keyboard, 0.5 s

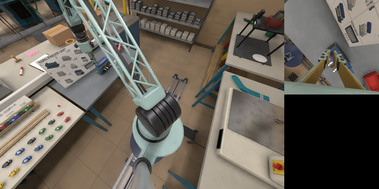R -477 682 780, 0 100 0, -25 0 97, 13. Base. Camera 1653, 0 86 51, 100 0 0

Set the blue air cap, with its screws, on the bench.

> d23 r21 w40 q26 z56
